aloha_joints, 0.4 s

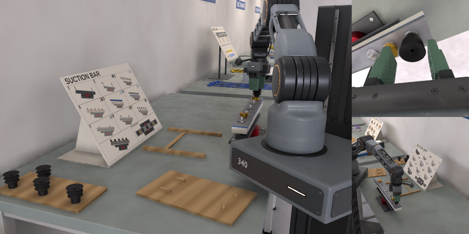R joints 123 50 63 0 66 -57, -263 -491 166, 0 0 -100, -91 -41 0, 50. Torso joints 541. Base. Camera 711 551 416, -47 -84 -27, -87 49 0
[2.153, 0.880, 1.102, 0.000, 1.158, -1.001, 0.53, 0.541, 0.000, 0.000, 0.000]

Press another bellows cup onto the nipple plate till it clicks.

[2.044, 0.620, 1.506, 0.000, 1.018, -0.893, 0.57, 0.541, 0.000, 0.000, -0.001]
